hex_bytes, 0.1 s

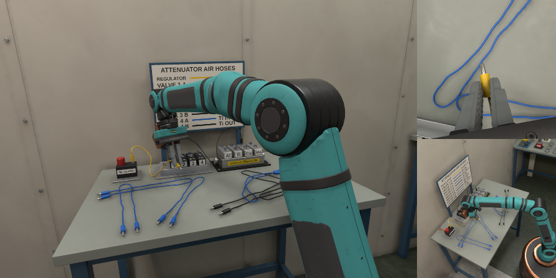R -124 273 802, 17 96 -22, -81 1 -58, 11. Camera 380, -1 24 97, 100 4 0

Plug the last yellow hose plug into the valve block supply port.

78686C7C78026BA90CFFF
